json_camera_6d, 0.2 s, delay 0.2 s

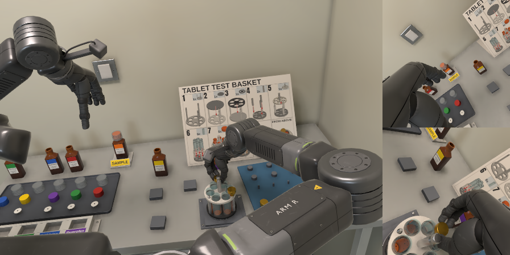R 82 149 929, 11 85 51, -56 -37 74, 17, tips 14 31 124, 24 63 125, 6 62 124, -10 42 56, -22 42 51. L -234 -38 728, 12 85 51, -2 52 -85, 96, tips 15 12 123, 21 -106 124, 4 -106 125, -13 -107 122, -28 -104 102. Base. Camera 721, -11 -85 -51
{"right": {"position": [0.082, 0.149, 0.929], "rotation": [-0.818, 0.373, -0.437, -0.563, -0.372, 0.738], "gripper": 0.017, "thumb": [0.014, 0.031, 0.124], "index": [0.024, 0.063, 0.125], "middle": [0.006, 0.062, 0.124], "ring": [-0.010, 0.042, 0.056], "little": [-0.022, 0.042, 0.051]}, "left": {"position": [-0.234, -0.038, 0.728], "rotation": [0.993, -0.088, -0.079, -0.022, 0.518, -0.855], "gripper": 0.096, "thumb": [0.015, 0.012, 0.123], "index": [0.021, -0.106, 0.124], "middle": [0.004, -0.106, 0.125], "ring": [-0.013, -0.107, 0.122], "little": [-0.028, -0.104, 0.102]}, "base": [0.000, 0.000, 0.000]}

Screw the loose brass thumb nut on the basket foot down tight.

{"right": {"position": [0.082, 0.148, 0.929], "rotation": [-0.764, 0.404, -0.503, -0.635, -0.336, 0.695], "gripper": 0.004, "thumb": [0.014, 0.031, 0.124], "index": [0.024, 0.063, 0.125], "middle": [0.006, 0.062, 0.124], "ring": [-0.010, 0.042, 0.056], "little": [-0.021, 0.042, 0.051]}, "left": {"position": [-0.234, -0.038, 0.727], "rotation": [0.993, -0.088, -0.079, -0.022, 0.519, -0.855], "gripper": 0.096, "thumb": [0.015, 0.012, 0.123], "index": [0.021, -0.106, 0.124], "middle": [0.004, -0.106, 0.125], "ring": [-0.013, -0.107, 0.122], "little": [-0.028, -0.104, 0.102]}, "base": [0.000, 0.000, 0.000]}
